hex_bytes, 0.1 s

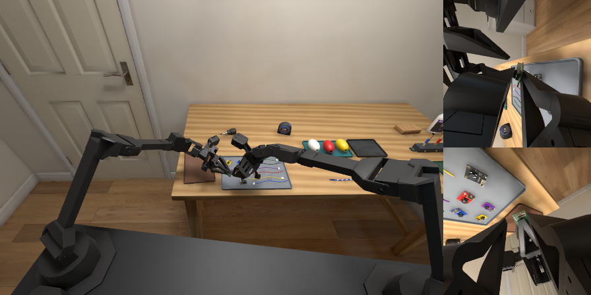R 55 607 543, -55 80 26, -52 -7 -85, 29. L 26 623 557, 85 36 -40, -28 93 24, 9. Camera 714, 0 66 75, 100 0 0

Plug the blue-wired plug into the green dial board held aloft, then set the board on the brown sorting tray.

8547C87DD81E8899D88EB8037C578684F7BF7E8ED8
